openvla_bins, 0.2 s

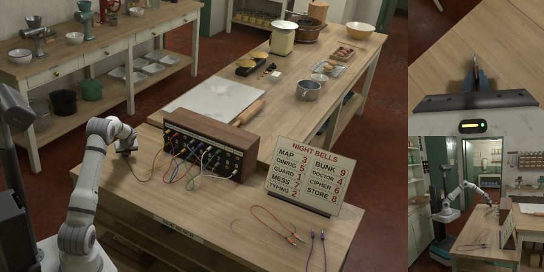R -408 94 2189, -22 47 86, 94 -13 31, 13. Base. Camera 1297, 6 -84 -54

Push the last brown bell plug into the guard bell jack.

129 121 123 128 128 128 0 128 128 128
